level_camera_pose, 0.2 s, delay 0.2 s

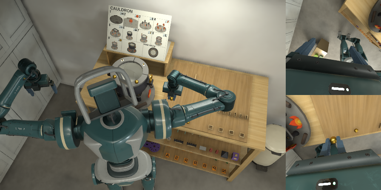R 129 1296 826, -1 100 0, 96 0 -29, 21. L -552 1066 729, 0 100 0, 99 0 10, 110. Base. Camera 1469, -3 84 55, 100 4 0
R532824457499600500596500471021 L362766432500600500599500510110 B500500500

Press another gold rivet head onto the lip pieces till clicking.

R522805469499600499596500471000 L362767432
